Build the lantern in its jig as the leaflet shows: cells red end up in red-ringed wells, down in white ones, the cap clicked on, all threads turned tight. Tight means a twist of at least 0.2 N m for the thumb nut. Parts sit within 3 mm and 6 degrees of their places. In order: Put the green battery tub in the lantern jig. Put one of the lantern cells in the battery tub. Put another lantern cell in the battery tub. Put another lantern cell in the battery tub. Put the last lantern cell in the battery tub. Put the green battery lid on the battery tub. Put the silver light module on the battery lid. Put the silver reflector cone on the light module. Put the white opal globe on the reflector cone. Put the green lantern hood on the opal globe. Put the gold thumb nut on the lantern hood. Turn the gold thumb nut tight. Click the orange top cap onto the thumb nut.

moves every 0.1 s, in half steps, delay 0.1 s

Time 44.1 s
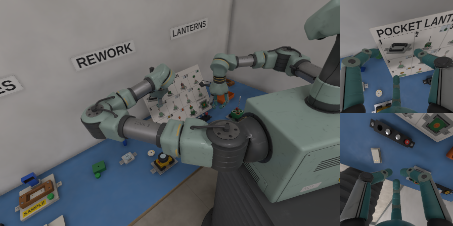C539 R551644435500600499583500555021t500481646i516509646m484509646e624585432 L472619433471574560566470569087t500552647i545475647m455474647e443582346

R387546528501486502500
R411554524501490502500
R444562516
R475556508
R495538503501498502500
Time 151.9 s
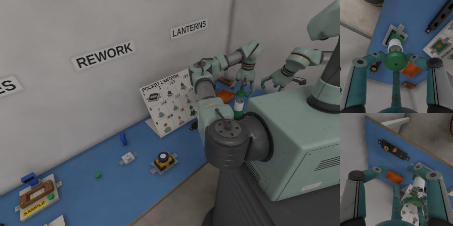C539 R626632447495589546415521451054t500464647i530518647m469517647e697585408 L588634448499600510401500486050t500532646i529483646m472484646e527582409

L495508497
L497510497
L499510498
L499508498
hold
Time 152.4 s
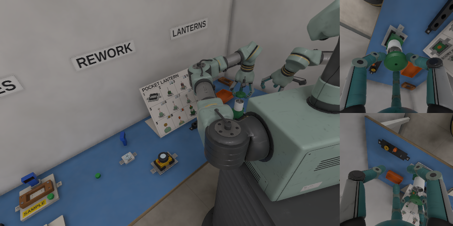C539 R626632447495589546415521451054t500464647i530518647m469517647e697585408 L587636448499600510401500486050t500532646i529483646m472483646e526584409

hold
Lt500484495i479514491m519512491
hold
hold
L499516498
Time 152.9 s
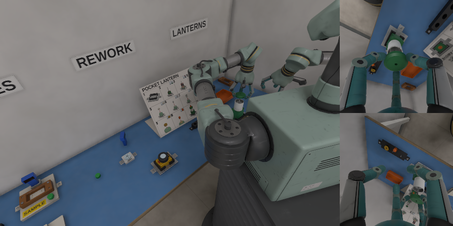C539 R626632447495589546415521451054t500464647i530518647m469517647e697585408 L587637448499600510401500486050t500533646i530483646m473484646e526584409

L499536498
L497550497
L497548495
L497530497
L499514496
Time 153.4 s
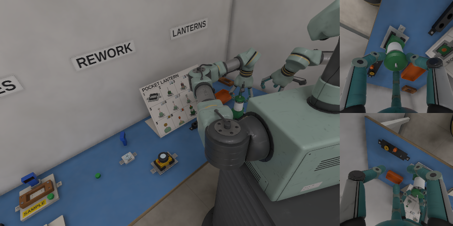C539 R626632447495589546415521451054t500464647i530518647m469517647e697585408 L587644449499600510401500486050t500533646i530483646m473484646e526589408

L499502498
hold
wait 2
L499498498500498500500t500492498i489507497m509506497
Lt500501500i499500500m501500500
Lt500501500i501499500m499499500
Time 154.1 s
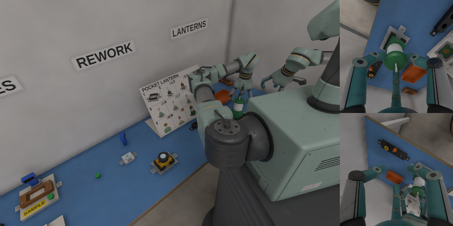C539 R626632447495589546415521451054t500464647i530518647m469517647e697585408 L587646449499600510401500486050t500533647i530483647m473484646e526591408

Lt500503500i502499500m498499500
Lt500503500i503499500m497499500
L497496495t500505500i504498500m495498500
Lt500504500m495498500
Lt500503500i502499500
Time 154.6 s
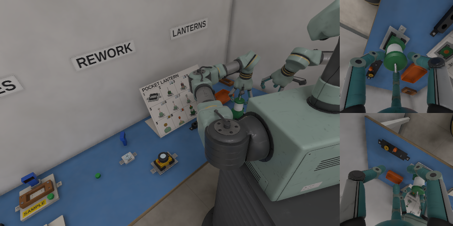C539 R626632447495589546415521451054t500464647i530518647m469517647e697585408 L587646448499600510401500485059t500537647i533481647m469482646e526591408

hold
R500504506497498497500 L499486498
R505516522491492494500 L499464496502500499500
R510532544482484489500 L500444490507500496500
R518546562474476487500 L503434480515500489500
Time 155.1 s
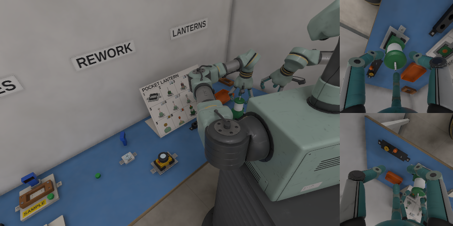C539 R627633449496590543417521449054t500464647i530518647m469517647e697585408 L587643448499599510401501485065t500540647i535480647m465480646e526589408

R521556575468472486500 L507442473525500483500
R523562580466470487500 L508460467532502479500
R523562582466468487500 L510478461534502478500
R523562582467468490500 L511492455537502476500
R523566582467466492500 L515500446535502476500
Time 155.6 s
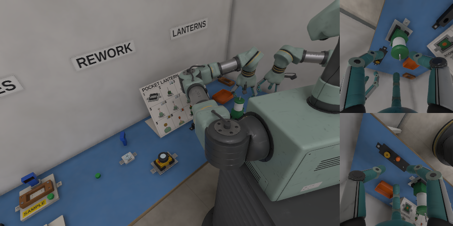C539 R632646465498598520431513429054t500464647i530518647m469517647e692588413 L589634443511595529402516487065t500540647i535480647m465480646e517589408

R523572580469468492500 L520504435535502474500
R520578567475472494500 L528506418527502476500
R512580542484482496500 L537508400513502481500
R506566518 L542508389497502489500
R503542505498498500500 L547506384482504498500
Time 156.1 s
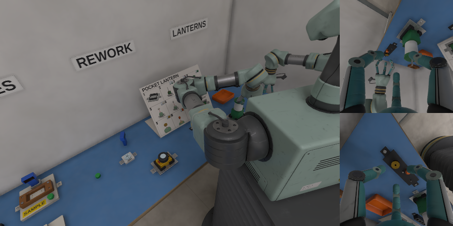C539 R636663479500600500447500415054t500464647i530518647m469517647e678592421 L595635428527585546406534493065t500540647i535480647m465480646e511598405

L542506397476504504500
L533504417476502506500
L520502445482502506500
R497498497
hold
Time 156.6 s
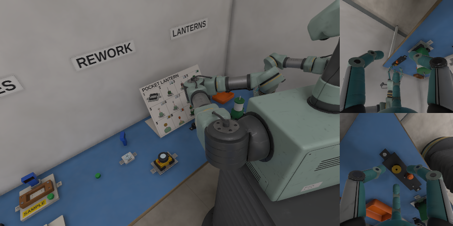C539 R636667479500600500447500415054t500464647i530518647m469517647e676595422 L603637410526591533405530490065t500540647i535480647m465480646e521599407

L499498496
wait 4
R497496497
hold
hold
R499506496t500505500i496497500m504498500
R501516496
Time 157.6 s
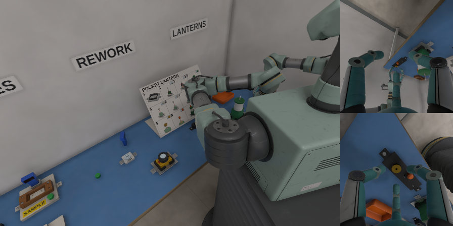C539 R636667479500600500447500415054t500464647i530518647m469517647e676595422 L603637410525591532405530490065t500540647i535480647m465480646e522599407

R501524494t500505500m504498500
R501524496t500505500i496498500m504498500
R501522496t500505500i496498500m504498500
R499520498t500505500i496498500m504498500
R499514498t500505500i496498500m504498500
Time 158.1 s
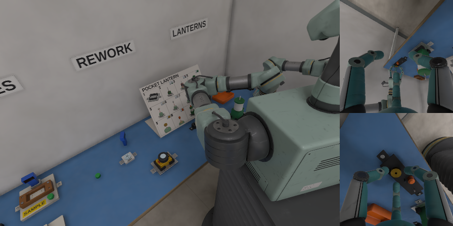C539 R636672479500600500447500415039t500473647i524514647m475514647e676598422 L603637410525591532405530490065t500540647i535480647m465480646e522599407

R499510498t500505500i496498500m504498500
Rt500505500i496498500m504498500
R499500496500498500500t500505500i496498500m504498500
Rt500505500i496498500m504497500
Rt500505500i496498500m504497500
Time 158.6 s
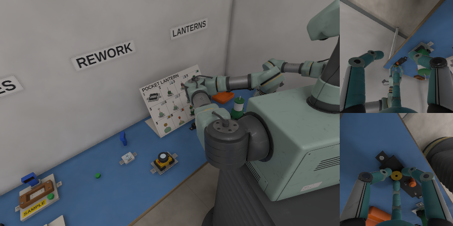C539 R636674479500600500448500415026t500480647i519511647m481511647e675600422 L603637410525591532405530490065t500540647i535480647m465480646e522599407

Rt500501500i498499500m504497500
Rt500502499m501499499
Rt500507497i492495496m507496496
Rt500512495i487492493m513493493
R499482498t500510495m511494494
R497456497i489493494
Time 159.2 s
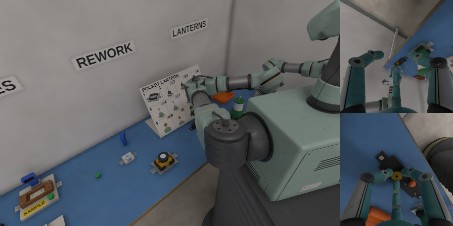C539 R636674479500600500448500415021t500483647i517510646m483510646e675600421 L603637410525591532405530490065t500540647i535480647m465480646e522599407

R483428487502492500500
R458408471502482500500t500509496
R430404452500470500500
R410406440498464500500
R401410434499460498500t500510496i488493494m512493494
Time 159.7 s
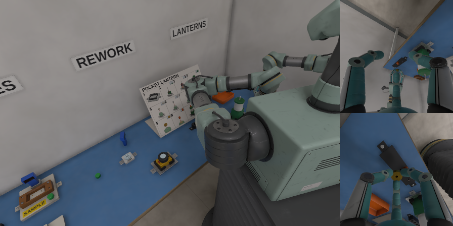C539 R631661475500600501455500411021t500483646i516510646m484510646e677592422 L603637410525591532405530490065t500540647i535480647m465480646e522599407

R397412433498458500500t500511495i487492493m513492493
R397412433500458500500
R397414433500458500500
R398414431500458500500
R398414431498458500500
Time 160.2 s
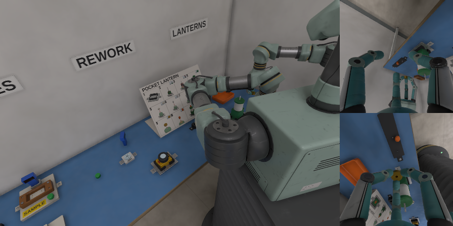C539 R610643462500600500483500401020t500483646i516510646m483509646e670582425 L603637410525591532405530490065t500540647i535480647m465480646e522599407

R403422435498460500500
R413436443498464500500
R433468455500472500500
R458508471
R477530484500492502500
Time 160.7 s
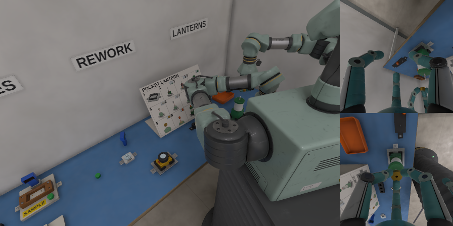C539 R591629450501600500511500401020t500483646i516510646m483509646e657572429 L603637409525591532405530490065t500540647i535480647m465480646e522599407

R491530494
hold
R499504498500500500500
hold
hold
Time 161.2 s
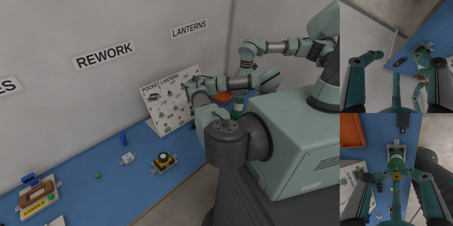C539 R588634449500600499514500401020t500483646i516510646m483509646e655575429 L603637410525591532405530490065t500540647i535480647m465480646e522599407

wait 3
R499498498
hold
hold
R499500498
R498504500
R500508500
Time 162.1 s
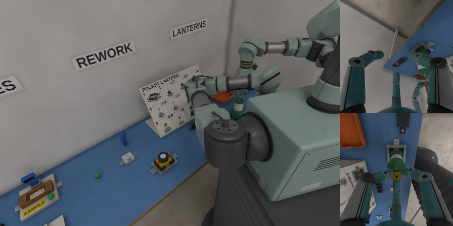C539 R588634449500600499514499401020t500483646i516510646m483509646e655575429 L603637410525591532405530490065t500540647i535480647m465480646e522599407

R498510500
R499510498
R499512496
R499512496
R499512498
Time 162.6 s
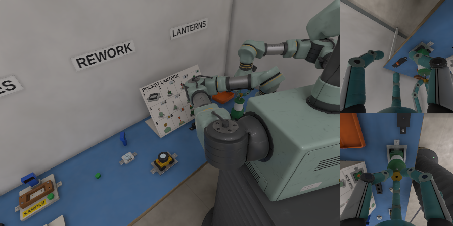C539 R588637449500600499514499401020t500483646i516510646m483509646e655577430 L603637410525591532405530490065t500540647i535480647m465480646e522599407

R499512498
R499512498
R499512498
R499512498
R499512498
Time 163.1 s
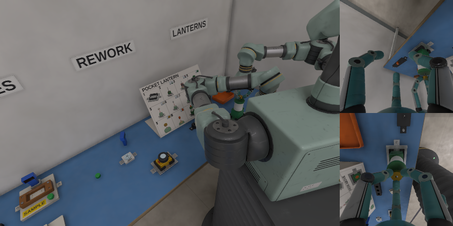C539 R588640449500600499514499401020t500483646i516510646m483509646e655579430 L603637410525591532405530490065t500540647i535480647m465480646e522599407

R499512498
R499508498
R499496498t500512494i486490492m515492492
R499496498i485490492m516491492
hold
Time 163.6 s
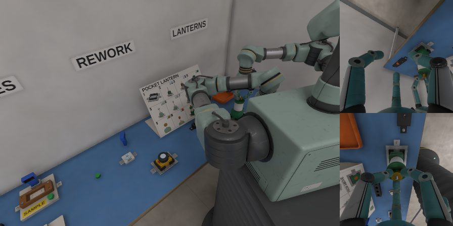C539 R588642449500600500514500401020t500483646i516510646m484509646e655580430 L603637409525591532405530490065t500540647i535480647m465480646e522599407

hold
hold
hold
R500498498500546500500
R500498498500590500500t500514493i483490490m518490490
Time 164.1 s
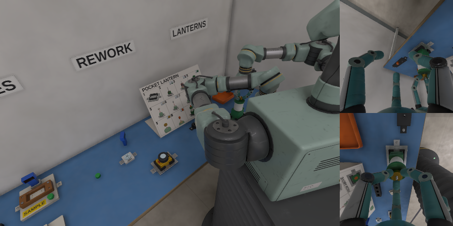C539 R588641449500600499513499401020t500484646i516509646m484510646e655580430 L603637410525591532405530490065t500540647i535480647m465480646e522599407

R501498496500626498500i482490490m518489490
R501498496500636498500
R499498496500640498500i481490490
R499498496500642500500
R499498496500642500500
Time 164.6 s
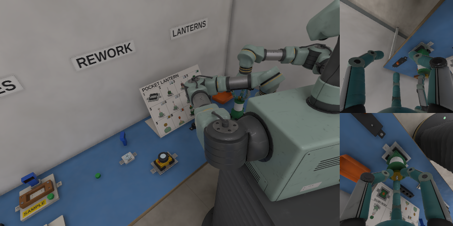C539 R588641449500600499432500427020t500484646i517509646m484510646e656585430 L603637410525591532405530490065t500540647i535480647m465480646e522599407

R499498496500642498500
R499498496500640498500
R497498495500640498500
R497498495500640500500
R497498495500634500500i481491490m517488490
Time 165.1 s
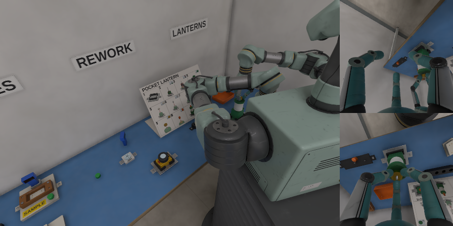C539 R588642448500600499405500530020t500484646i517509646m484510646e655593429 L603637410525591532405530490065t500540647i535480647m465480646e522599407

R497498497500596500500
R499498498500552498500e488524499
R499498498
hold
hold
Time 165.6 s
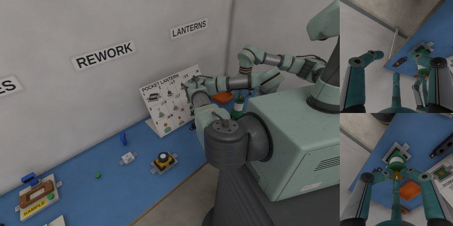C539 R588642448500600499425501567020t500484646i516510646m484509646e653598429 L603637409525591532405530490065t500540647i535480647m465480646e522599407

hold
Rt500507497i490495496m509494496
Rt500499500i499500500m501500500
Rt500498500i501501500m499501500
Rt500498500i502501500m498501500
Rt500497500i503502500m497502500
Rt500494500i505503500m495503500
Rt500494500
Ri502501500m498501500
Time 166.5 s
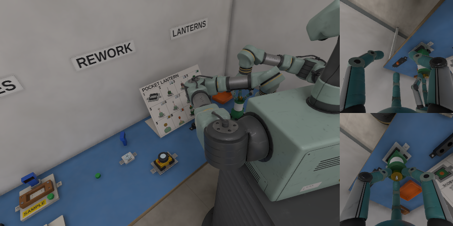C539 R588642448500600499425501566029t500479646i520512646m480512646e653598429 L603637410525591532405530490065t500540647i535480647m465480646e522599407

Ri501500500
hold
R499496498500476500500
R499498498500434500500
R499498498500394502500
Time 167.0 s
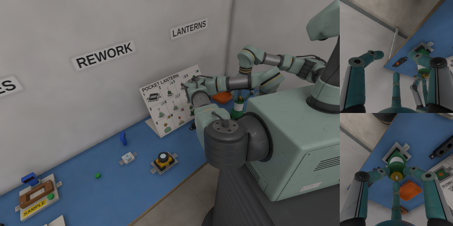C539 R588642448500600499421501561035t500474646i522513646m478513646e653598429 L603637410525591532405530490065t500540647i535480647m465480646e522599407

R499498498500372502500
R499496498500364502500
R499496498500362500500
R499496498500362500500
R499498498500362500500
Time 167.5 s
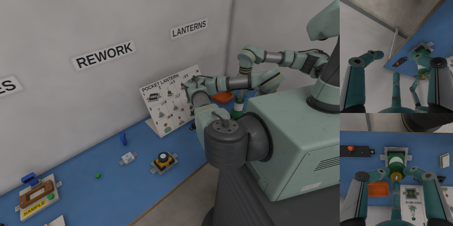C539 R588642448500600499403500474035t500474646i522513646m478513646e655591430 L603637410525591532405530490065t500540647i535480647m465480646e522599407

R499498498500362500500
R499498498500362502500
R499496498500362502500
R499498498500362502500
R499498498500360500500
